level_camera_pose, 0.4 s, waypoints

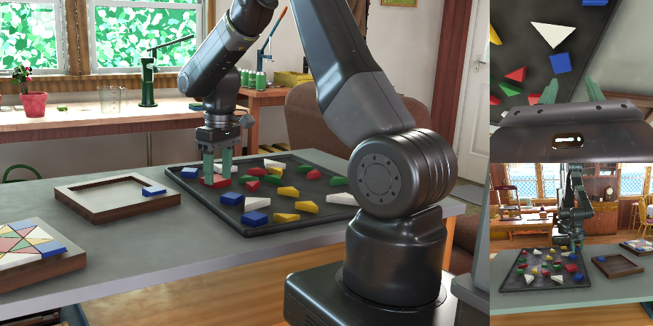R -55 346 1139, -1 100 0, -59 -1 -80, 53. Base. Camera 1278, 1 26 96, 100 -2 0
R486587535499600500441499420053 B500500500

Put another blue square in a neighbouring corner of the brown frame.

R495590535500600500449500414053
